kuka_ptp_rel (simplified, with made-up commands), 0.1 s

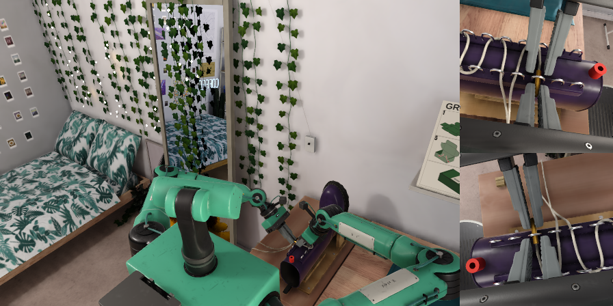R joints 90 30 -101 103 -82 49 -21, 555 13 910, 1 51 -86, 100 -1 0, 13. L joints 83 45 -99 106 -65 39 -48, 554 55 902, 0 -74 -67, -100 1 -1, 6. Torso joints 605. Base. Camera -308 -469 1903, 63 58 -51, 63 -77 -10

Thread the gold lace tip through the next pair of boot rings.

R: PTP_REL {A1 0.25, A2 0.12, A3 0.20, A4 0.14, A5 0.23, A6 0.27, A7 0.03}
L: PTP_REL {A1 -0.28, A2 1.14, A3 0.33, A4 0.16, A5 0.54, A6 0.61, A7 -0.74}
L: GRIP(0.0)
